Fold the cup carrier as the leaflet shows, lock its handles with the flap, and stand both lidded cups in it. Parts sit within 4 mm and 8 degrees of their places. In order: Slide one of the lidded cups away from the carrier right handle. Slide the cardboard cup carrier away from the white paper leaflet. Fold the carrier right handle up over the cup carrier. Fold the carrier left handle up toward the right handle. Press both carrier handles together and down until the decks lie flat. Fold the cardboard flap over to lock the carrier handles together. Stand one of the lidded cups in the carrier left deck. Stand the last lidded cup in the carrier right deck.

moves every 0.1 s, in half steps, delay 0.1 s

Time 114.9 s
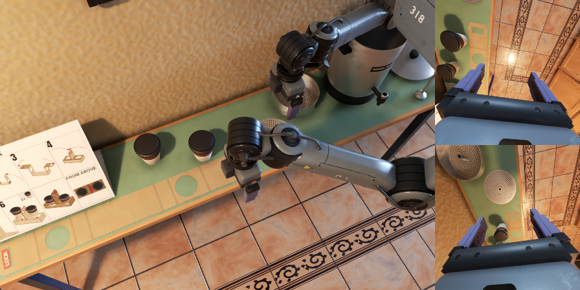C562 R545727401500600500540500408094e616688454 L513721340500600500540500408094e600687324

hold
B500501498
B498505491
B497509482
B496514474
B494518466
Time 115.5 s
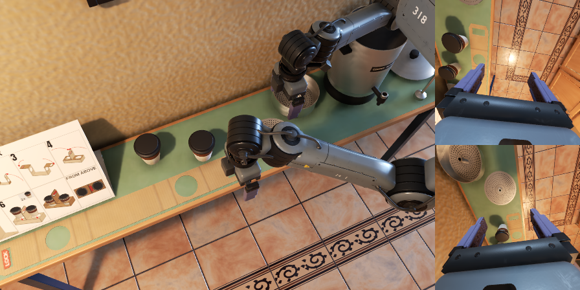C562 R547727402500600500536500407094e623688451 L514721342500600500537500407094e600687322

B493523457
B492527450
B491530444
B491533438
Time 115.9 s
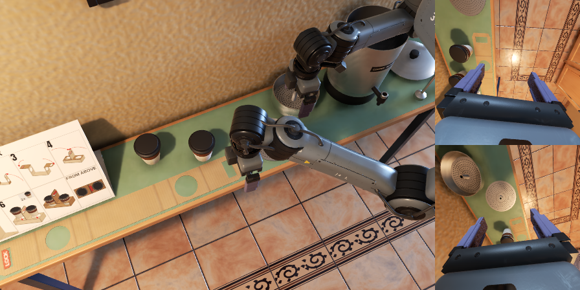C562 R558726404500600500523500403094e641688441 L516721349500600500523500403094e599687317

B490535433
B490538429
B489540425
B489541423
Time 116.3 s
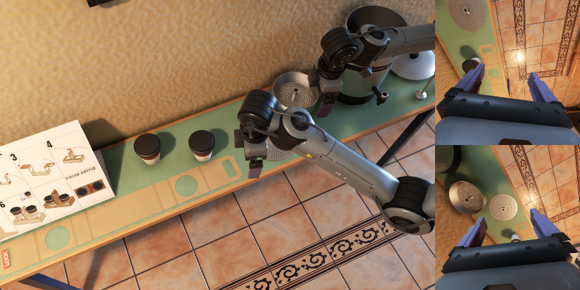C562 R573726404500600500505500400094e659688427 L521721357500600500505500400094e597687311

B489542421
B489542421
B489542422
B489541423
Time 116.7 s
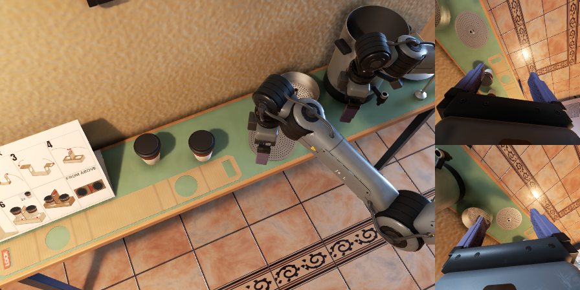C562 R591727399500600500480500402094e680687401 L530721367500600500480500402094e592687304

B489540424
B490539428
B490536433
B491533438
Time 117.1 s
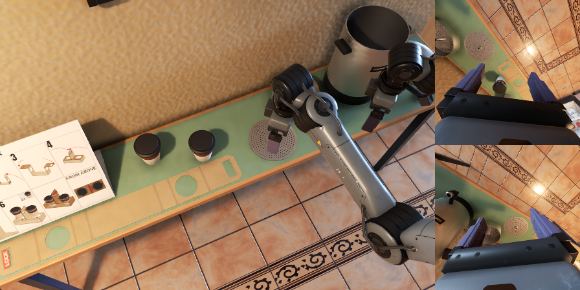C562 R609727389500600500456500410094e697687364 L542721374500600500456500410094e584687296

B491530443
B492527449
B493523457
B494518465
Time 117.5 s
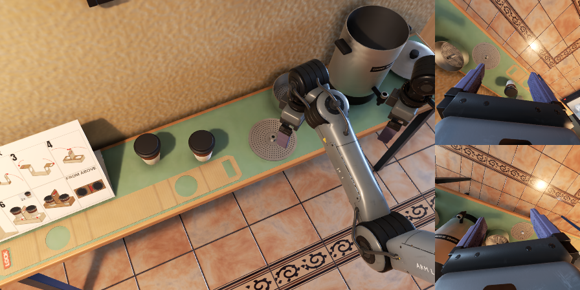C562 R619727380500600500441500419094e701687343 L550721377500600500441500419094e579687293

B496514473
B497510481
B498505489
hold
